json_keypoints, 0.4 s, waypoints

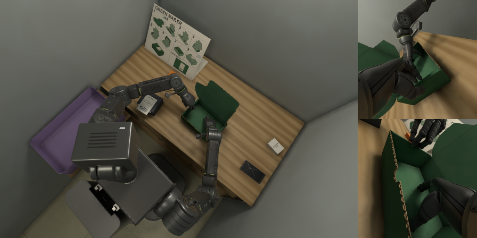R 498 -24 33, 2 2 -100, 71 70 3, 81, tips 13 -8 102, 20 88 104, 6 89 105, -8 34 56, -18 33 50. L 495 126 102, 0 -10 -99, -4 99 -10, 16, tips 13 -26 103, 19 -54 105, 4 -54 104, -8 -36 48, -19 -35 43. Base. Camera 131 -141 1223, 23 22 -95, 70 -72 1
{"right": {"points": [496.0, -25.8, 152.9, 462.5, -59.1, 31.6, 534.1, 11.5, 34.2], "thumb": [13.1, -8.2, 102.4], "index": [19.9, 88.4, 104.5], "middle": [6.0, 89.2, 104.9], "ring": [-8.3, 34.1, 55.7], "little": [-18.2, 33.3, 49.6]}, "left": {"points": [494.2, 137.7, 221.6, 493.8, 143.3, 100.4, 495.4, 107.8, 104.0], "thumb": [13.1, -25.8, 103.2], "index": [18.5, -53.9, 105.4], "middle": [4.0, -54.4, 103.7], "ring": [-8.5, -36.2, 47.8], "little": [-18.6, -34.5, 43.4]}, "base": [0.0, 0.0, 0.000]}

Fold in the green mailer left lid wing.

{"right": {"points": [495.1, -26.9, 137.7, 461.9, -58.4, 18.1, 525.9, 4.1, 17.4], "thumb": [16.0, -6.5, 102.8], "index": [19.9, 88.6, 105.0], "middle": [5.1, 65.2, 106.9], "ring": [-8.3, 34.1, 55.8], "little": [-18.3, 33.1, 49.1]}, "left": {"points": [494.0, 186.8, 250.9, 490.8, 196.5, 126.3, 511.4, 130.8, 140.4], "thumb": [12.6, -9.0, 104.2], "index": [19.9, -70.7, 105.6], "middle": [5.4, -71.0, 105.2], "ring": [-8.4, -33.7, 54.2], "little": [-18.0, -33.3, 47.0]}, "base": [-0.1, 0.1, 0.000]}
